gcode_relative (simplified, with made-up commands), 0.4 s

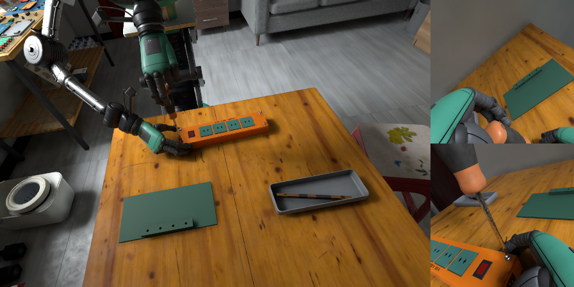R 475 31 705, -24 80 -55, 96 27 -1, 68, tips 15 7 124, 24 92 125, 6 90 125, -10 43 56, -22 42 51. L 506 24 903, 2 3 -100, -100 -4 -2, 24, tips 14 -27 124, 23 -65 125, 6 -67 126, -10 -43 56, -21 -38 54. Base. Camera 969 127 1237, -64 1 -77, 13 99 -10

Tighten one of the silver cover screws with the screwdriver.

T1 G91 G1 X0.0 Y0.0 Z0.0 A0.0 B0.0 C0.0 S53.7
T2 G91 G1 X2.7 Y3.5 Z0.2 A0.6 B-0.2 C46.7 S9.4
